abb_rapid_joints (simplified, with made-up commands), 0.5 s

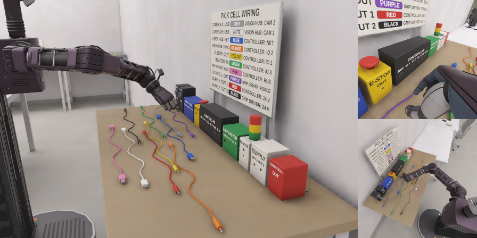R joints 91 40 -109 85 43 -74 147, 647 -258 89, 51 13 -85, 23 -97 -1, 12, tips 13 22 104, 13 57 106, 5 37 63, -8 34 55, -18 33 50. Torso joints 659. Base. Camera 313 -1402 417, 28 91 -30, 95 -30 -2
MoveAbsJ [91.2,39.8,-109.3,84.6,43.5,-74.1,147.1], v10, fine, tool0;
g_MoveTo 12.0;
Set_thumb [12.9,22.1,104.3];
Set_index [12.9,56.5,105.7];
Set_middle [5.2,36.9,62.6];
Set_ring [-7.9,33.9,55.0];
Set_little [-18.1,32.7,49.7];
Set_torso [659.3];
Set_base [0.0,0.0,0.0];

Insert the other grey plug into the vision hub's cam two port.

MoveAbsJ [91.2,39.7,-109.3,84.5,43.5,-74.2,147.2], v150, fine, tool0;
g_MoveTo 11.7;
Set_thumb [12.6,22.4,104.3];
Set_index [12.9,56.0,105.6];
Set_middle [5.1,37.0,62.8];
Set_ring [-7.9,34.1,55.1];
Set_little [-17.7,32.7,48.8];
Set_base [-11.0,-90.9,2.9];
